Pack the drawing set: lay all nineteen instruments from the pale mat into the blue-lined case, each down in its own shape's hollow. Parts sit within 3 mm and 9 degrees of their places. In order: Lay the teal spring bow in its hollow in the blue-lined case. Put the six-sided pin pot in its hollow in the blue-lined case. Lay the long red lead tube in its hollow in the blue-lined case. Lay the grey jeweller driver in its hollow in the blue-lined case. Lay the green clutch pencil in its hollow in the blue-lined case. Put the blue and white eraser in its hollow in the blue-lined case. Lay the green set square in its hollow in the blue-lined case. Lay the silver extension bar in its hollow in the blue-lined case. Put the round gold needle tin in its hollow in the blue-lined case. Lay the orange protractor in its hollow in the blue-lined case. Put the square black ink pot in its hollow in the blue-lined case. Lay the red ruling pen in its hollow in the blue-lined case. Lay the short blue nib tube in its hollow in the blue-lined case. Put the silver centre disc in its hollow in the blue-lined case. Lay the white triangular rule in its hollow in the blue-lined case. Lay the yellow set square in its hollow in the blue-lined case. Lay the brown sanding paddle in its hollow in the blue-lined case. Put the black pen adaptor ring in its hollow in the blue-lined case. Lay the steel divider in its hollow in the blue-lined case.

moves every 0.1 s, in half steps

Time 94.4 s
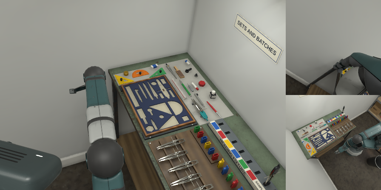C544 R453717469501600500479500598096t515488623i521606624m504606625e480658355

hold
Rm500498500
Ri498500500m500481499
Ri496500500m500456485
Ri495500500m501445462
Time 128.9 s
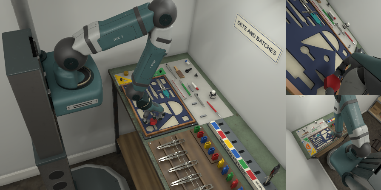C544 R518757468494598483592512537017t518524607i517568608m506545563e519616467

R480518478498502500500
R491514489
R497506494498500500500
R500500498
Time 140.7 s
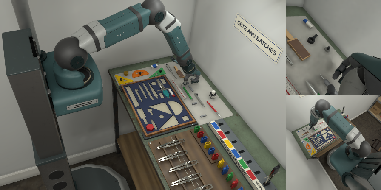C544 R571761540487599494585514551008t518530606i518563608m507544574e512632498

hold
R502504500500500500500
hold
hold
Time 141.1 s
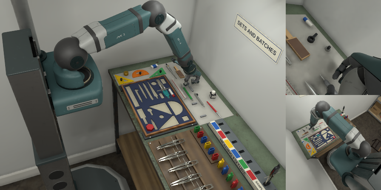C544 R572762540487599494585514551008t518530606i518563608m507544574e513634498

R498508500500498498500
R498516500
R498520500498498500500
R500518500
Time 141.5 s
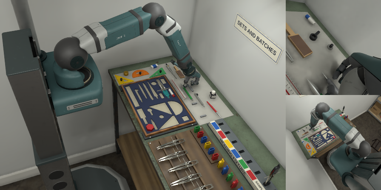C544 R571765540488599493584514552008t518530606i518563608m507544574e513636499

R500516500
R500512500
hold
Ri500501500
Rt500505500i501495500
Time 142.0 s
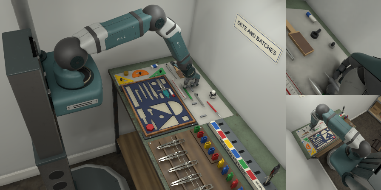C544 R571767541488599493584514552008t518531606i518563608m507544574e513639499

hold
hold
Ri500495500
Rt500498500i499500500
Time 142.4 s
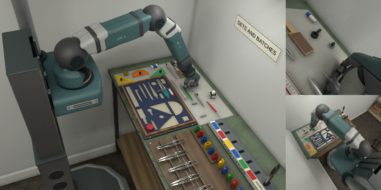C544 R571767541488599493584514552001t518535607i518557608m507544574e513639499

Rt500499499i500498499m500500499
Rt500503497i501496497m500500497
Rt500507497i501493497
R500498500m500500497
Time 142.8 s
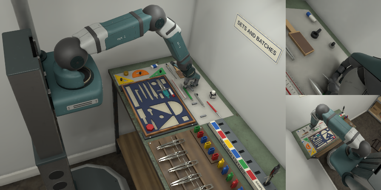C544 R571767541488599493584514552000t518535606i519556607m507544572e513639499

R500486498m500500497
R498472496t500507497i501493497m500500497
R488462485500500498500t501507497m500500497
R477462470m500500497
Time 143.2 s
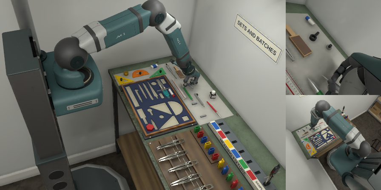C544 R570761538489599493584513552000t518535606i519556608m507544568e513633498

R463468454500500496500
R453478439499498494500m500500497
R446488429497498494500
R442494424497500494500
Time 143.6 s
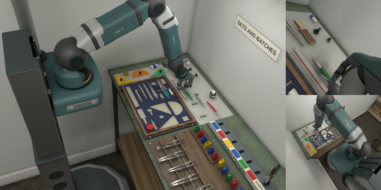C544 R559757525493599492584510553000t518535606i519556608m507544565e511621494

R439498420497500494500m500501498
R439500418497502494500
R439502420497502494500
R439500420497502494500
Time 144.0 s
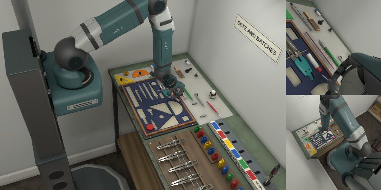C544 R546757507498600491585506552000t518535606i519556608m507545563e512616488

R439500418497504494500
R439500418497504494500
R443502420495506494500
R443502420495506494500
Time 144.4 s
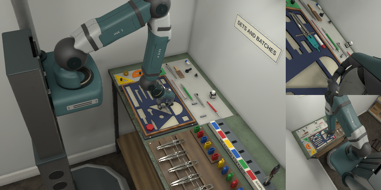C544 R534757490503599489587503548000t518535606i519555608m507545563e515615481

R448500425495508494500
R453500433497508494500
R458504442498508496500
R463508452498508496500
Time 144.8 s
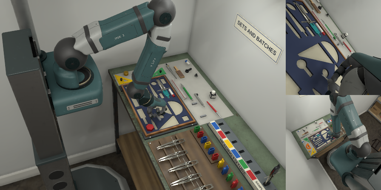C544 R524757476506599487590500543000t518535606i519555608m507545563e519618474

R472516465498506498500
R484520478
R493514489498502500500
hold
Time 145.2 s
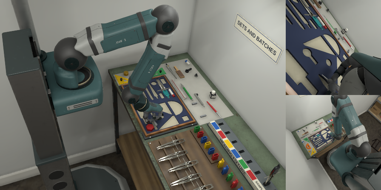C544 R520760472506599486591500541000t518535606i519555608m507545563e521624471

hold
R500500500
hold
R502502500500502500500
R502502500502504500500
R502500502502504500500
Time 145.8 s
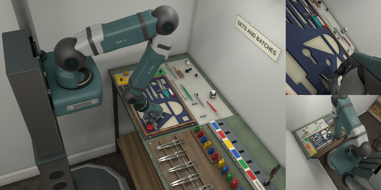C544 R521761472506599486592500540000t518535606i519555608m507545563e522625471

R502502502502504502500
R502506500
R502510500t501506497i501495497
R502508500t500502499i500498499
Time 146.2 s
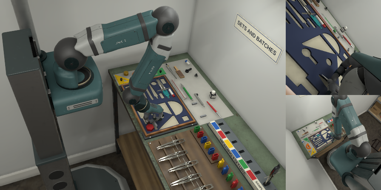C544 R521762472505599487592500538000t518535606i519556608m507545563e522626471

Rt500499500i500501500
Rt500496500i500503500
Rt500495500i499505500
Ri499506500m500500501
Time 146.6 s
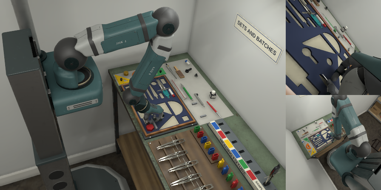C544 R521762472505599487592500538005t518531606i518558608m507545563e522626471

Rt500499500m500499505
Rt500501500m500498507
Rm500499507
Rm499500506
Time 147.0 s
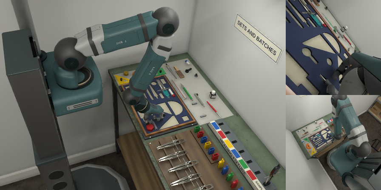C544 R521762472505599487592500538007t518531606i518563608m507543570e522626471

hold
hold
R500484502m500500501
R502468504500498500500t499494500i499506499m500500501
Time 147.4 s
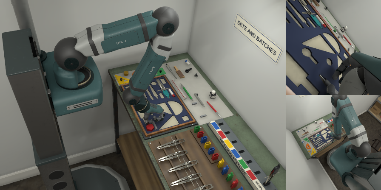C544 R521761472505599487592500538007t518531606i518563608m506543573e522625471

R512460517500496502500t498484503i498517502
R523460532501494506500t498483511i497524515
R537466548501492510500t498480516i498522517
R547474563501490512500t502485513
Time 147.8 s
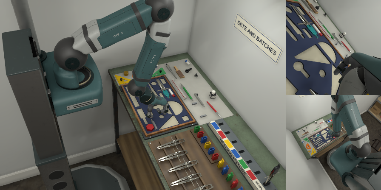C544 R526753479502599488591504542038t516512617i514588622m506543574e516612474

R548484575501490514500t501491507
R549492585500490516500
R551498587500492516500t499499501
R555500587499494514500t499498500
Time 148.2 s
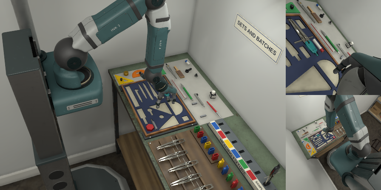C544 R536751496491599487586514548049t517503624i515592625m506543574e510607482

R555500585497494514500t498498500
R553500583497496514500t499499500
R548500577497498514500
R544500570497498512500
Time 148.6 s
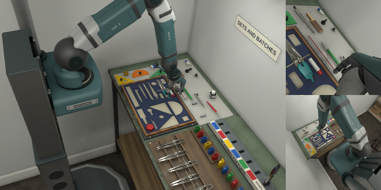C544 R547751513480597485583525551051t515502624i515592625m506543574e509610489

R536500559499498508500
R529506549499500506500
R522514534499500506500
R512522521
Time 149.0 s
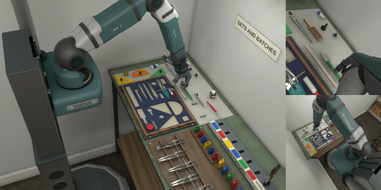C544 R554752524475595483581531551051t515502624i515592625m506543574e509616493

R505516510
hold
hold
hold
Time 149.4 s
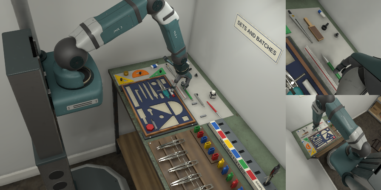C544 R555754525474595483580531551051t515502624i515592625m506543574e510618494

R500508498
R498516496
R498518496
R500518498
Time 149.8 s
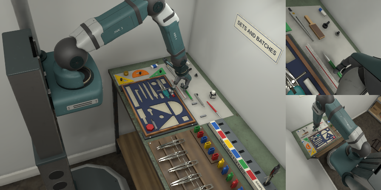C544 R554757525474595483581531551051t515502624i515592625m506543574e511620494

R500516500
R502512500
R508504503
R513500505
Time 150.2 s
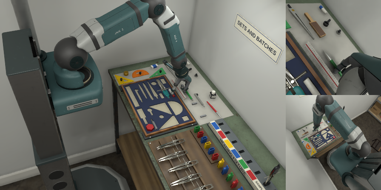C544 R555759525475595483581531551051t515502624i515592625m506543574e511623495

R517500506
R517500506
R517500506
R515500504
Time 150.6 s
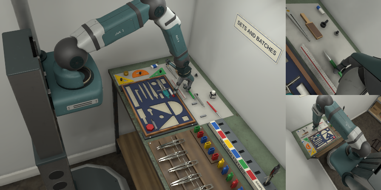C544 R559759526475595483581531551051t515502624i515592625m506543574e512625495

R506496501500500500500
R498490498
R496482498
R498478500
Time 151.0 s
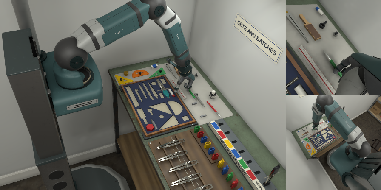C544 R559757526475595483581531551051t515502624i515592625m506543574e512623495

R500484500
hold
hold
hold
R504496502504502498500t500505497i500492491
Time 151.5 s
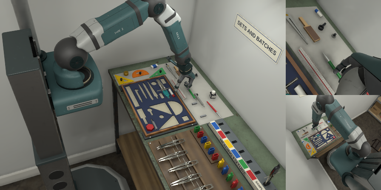C544 R559755527475595483581531551051t515502624i515592625m506543574e511621494

R513490505507506493500t501510490i501488484
R521492508511510489500t501513483i501489484
R525498511514514484500i501491491
R530502515518516482500t500510491i501490497
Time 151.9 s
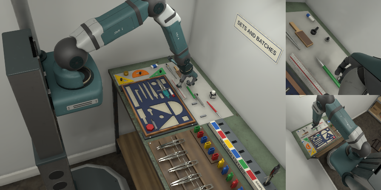C544 R563754529481598492586520547030t516515610i516577609m506543574e511621494

R532506515520518480500t500510497i501490499
R532516513520516482500t501512499i501492500
R525526511516512484500i501495500
R517532506511508491500t501506500i501496500
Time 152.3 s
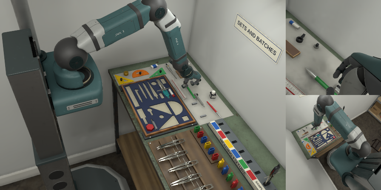C544 R570757532494600507592503538013t517527607i517566608m506543574e513626494

R508530503506504495500t500499500
R502518500t499495499i500495499m500500499
Rt500499500i500499500m500500501
R500500500t500501499i500498499m500501500
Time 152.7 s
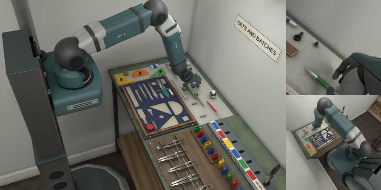C544 R571762533496599510593500537012t517526606i518562608m506543573e514631494

Rt501505499i501497499m500500498
Rt500500499i500499500m500501500
Rt500502499i500498499m500500499
Rt500501501i499502501m500500502
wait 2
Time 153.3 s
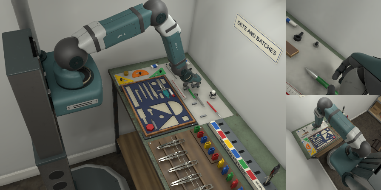C544 R571762533496599510593500537008t517531606i518563608m506543574e514631495

Ri500501500
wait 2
R500510500504504500500
R498520498506508501500
R498522498504506502500
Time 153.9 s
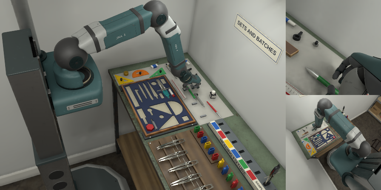C544 R571764533496599512594500534008t517531607i518563608m506543574e515633495

R500520500
R500516500
R500510500
R500504500
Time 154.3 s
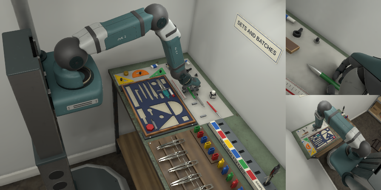C544 R571767533495599513594500533008t517531606i518563608m506543574e515636495

R500502500
Rt500505500i500495500
hold
Ri500495500
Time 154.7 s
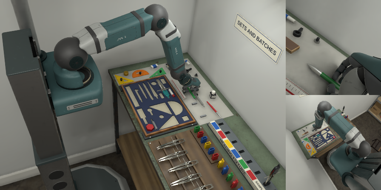C544 R571767533496599513594500533003t517534607i518560608m506543574e515636495

Ri501495500
Ri501495500
Rt500498499i500498499
Rt501502497i501497497m500500498
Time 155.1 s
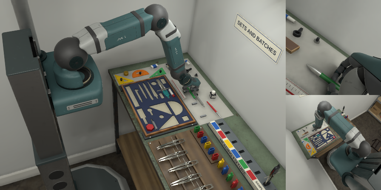C544 R571767533496599513594500533001t517534607i519557609m506543574e515636495

Rt501505496i501495496m500500497
R500498500t501506497m500500497
R500486500t501506498i501494497m500500497
R498472498m500500497
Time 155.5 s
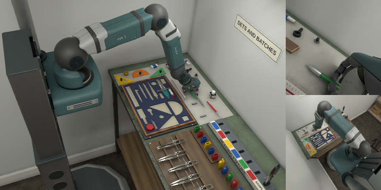C544 R571766533495599513594500533000t518535605i519556607m506544571e515635495

R490460499t501506498m500500497
R476458499502500502500i501493497m500500497
R456460499504502502500t500507498m500500497
R435466497506502501500
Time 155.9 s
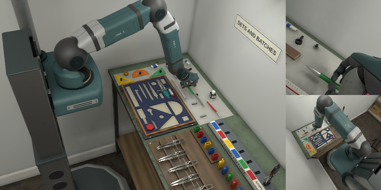C544 R566758533495599515595500532000t518535606i519556608m506544567e512625495

R417476497506500501500t500507497m500500497
R407488496506500503500
R403496496506500503500
R403500498506498503500m500501498
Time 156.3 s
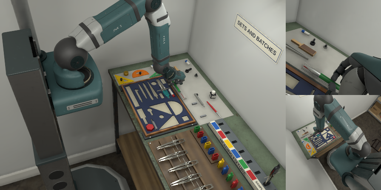C544 R547754531494598520595499532000t518536606i519556608m506544564e507618497

R401502498506498503500
R405500498508498503500
R411500497506496503500
R419504498506496503500
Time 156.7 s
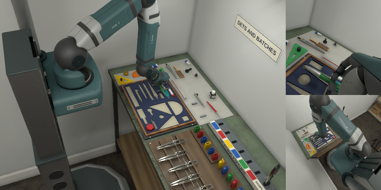C544 R526754530492597525594499534000t518536606i519556608m506545563e503616503

R432510499504496504500
R446516500504496504500
R466524502
R482528502
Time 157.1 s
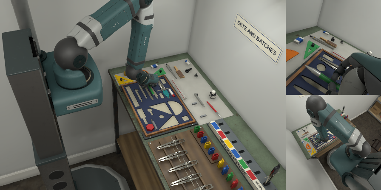C544 R515758530489596527593500536000t518536606i519556608m506545563e501620507

R494518501
hold
hold
R502502500498498500500
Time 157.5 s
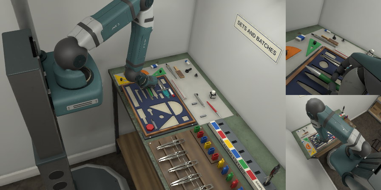C544 R514760530489596527593500537000t518536606i519556608m506545563e501623508

R504506500498496498500
R502510500
R500514500
R500514500
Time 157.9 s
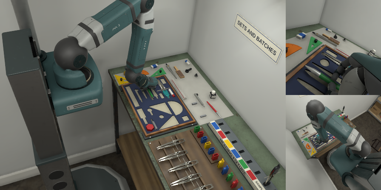C544 R514762530489596526592500538000t518536606i519556608m506545563e502625509

R502514500t501505498i501494497
Rt500502499i500498499
Rt500499500i500501500
Rt500496500i500504500
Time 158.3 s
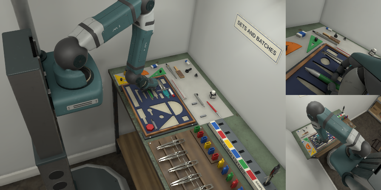C544 R514764530490596526593500538000t518535606i519556608m506545563e502627509

Rt500495500i500505500
hold
Rt500499500i499504499m500499505
Rm500498507
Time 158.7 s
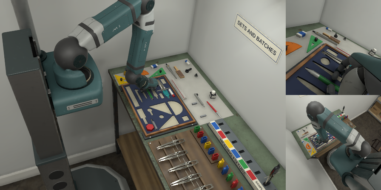C544 R514764530490596526593500538007t518531606i518562608m506544565e502627509

Rm500498508
Rm500500506
Rm500501504
Ri500499500m500501503
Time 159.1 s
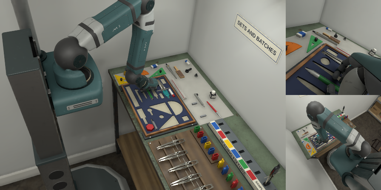C544 R514764530490596526593500538007t518532606i518563607m506543573e502627509

hold
R500498500
R500484500
R500470502498498498500t499494500i499506500
R501472514495488492500t499493500
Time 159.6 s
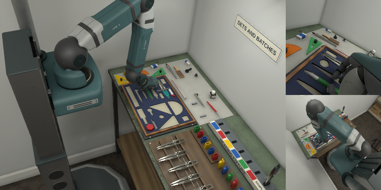C544 R514761530490596526592500539008t518530606i518563608m506543574e501623508

R505484530493476487500
R506494542488468481500
R507498548488464479500i500501500
R507498550487462475500
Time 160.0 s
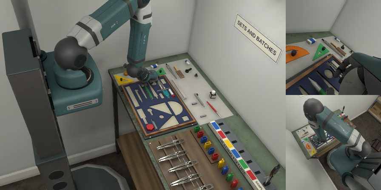C544 R516759538498599517581492558016t517525606i517568608m506543574e498621511

R507498552487462473500
R508500553487462473500
R508500555487462473500
R508498555487462471500
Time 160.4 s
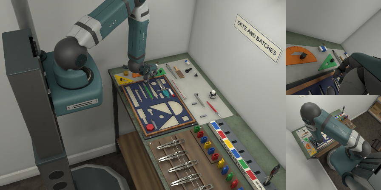C544 R519758549514599509558485580016t517525606i517569608m506543574e494623515

R506498554487462471500
R506498554487462469500
R508500555487464469500
R506500556489464469500
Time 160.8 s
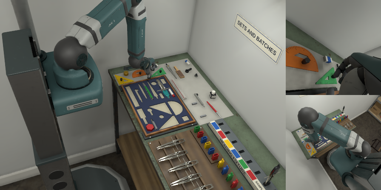C544 R521758561535594506529483594016t517525606i517569608m506543574e490625519

R506500556488464467500
R506500556488466467500
R508500553488468467500
R505498552489470469500
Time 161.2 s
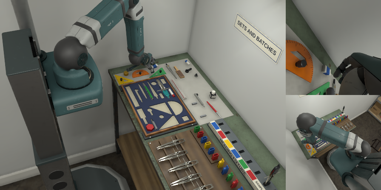C544 R523758573555583510500489599016t517525606i517569608m506543574e487629523

R505500548489472471500
R504502542491476473500
R504506534494480477500
R503514524496486484500
